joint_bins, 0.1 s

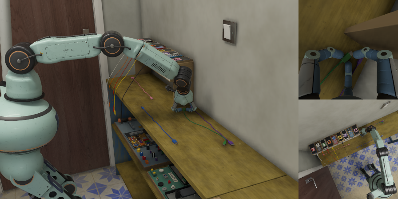R joints 19 72 47 -137 -55 136, 682 -112 767, 27 45 -85, 96 -8 27, 25, tips 0 -21 132, 18 11 132, -18 11 132. Torso joints 277. Base. Camera -121 -1478 1460, 38 85 -37, 90 -43 -5

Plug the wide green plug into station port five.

128 128 128 128 128 128 28 128 128 128 128 128 128 128 128 128 128 128 128 128
